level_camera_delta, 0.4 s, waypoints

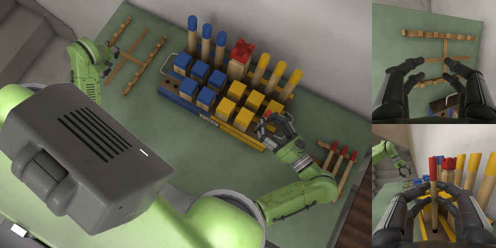R 229 1013 341, -59 1 81, 81 1 59, 7, tips 18 -12 146, 18 11 146, -18 11 146, -18 -12 146. L -296 1097 597, 3 91 41, 51 -37 78, 38, tips 18 27 147, 18 -27 147, -18 -27 147, -18 27 146. Base. Camera 1199, -1 95 31, 100 2 0

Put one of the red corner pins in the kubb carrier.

R499514500500500499493t500523488i500467480m500468481r500531482 L500500500500500500499t500500500i500500500m500500500 B500500500
